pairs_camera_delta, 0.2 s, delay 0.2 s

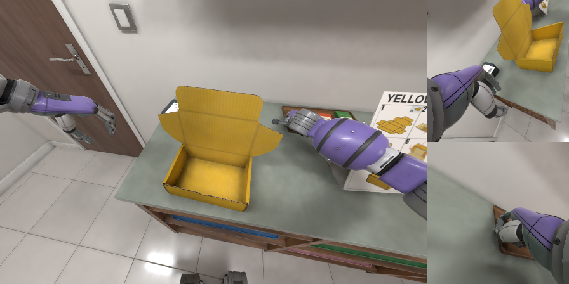R 338 -64 653, 12 44 89, 43 -83 35, 0, tips 32 78 94, 28 109 122, 5 41 64, -10 37 58. L -320 -21 400, 0 64 77, -76 49 -41, 39, tips 15 -20 124, 21 -74 125, 4 -74 125, -13 -75 122. Base. Head 0 50. Camera 1316, 0 -64 -77

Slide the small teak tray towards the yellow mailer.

R: position x=-44 y=-4 z=+7 rotation rx=+1.1 ry=-11.0 rz=-13.7 thumb thumb_x=+1 thumb_y=+0 thumb_z=+0 index index_x=+2 index_y=-3 index_z=+1 middle middle_x=+0 middle_y=+0 middle_z=+0 ring ring_x=+0 ring_y=+0 ring_z=+0 | L: position x=+0 y=+0 z=+0 grip=+1 thumb thumb_x=+0 thumb_y=+0 thumb_z=+0 middle middle_x=+0 middle_y=+1 middle_z=+0 ring ring_x=+0 ring_y=+0 ring_z=+0 | base forward=+0 left=+0 turn_left=+0.0
